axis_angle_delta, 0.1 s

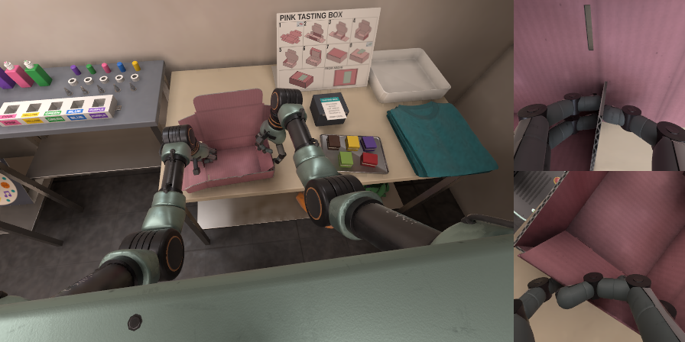R 571 -94 54, -6 24 -97, 73 68 13, 31, tips 0 -44 139, 12 -22 98, -12 29 150. L 599 124 14, 29 -13 -95, 4 99 -12, 0, tips 0 10 129, 12 -5 130, -12 -6 131. Base. Camera 110 -7 748, 49 -6 -87, -13 -99 0

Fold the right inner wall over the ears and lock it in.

right position: -0.3 -0.4 -1.2; rotation: -0.29 0.21 0.93 3.2; gripper: 0.7; thumb: 0.0 1.4 -0.1; index: 0.0 0.0 0.1; middle: 0.0 -2.1 -0.4
left position: -0.4 0.0 -1.0; rotation: -0.08 0.99 0.13 1.2; thumb: 0.0 -0.9 -0.5; index: 0.0 0.7 -0.3; middle: 0.0 1.0 -0.5
base: 0.0 0.0 0.0
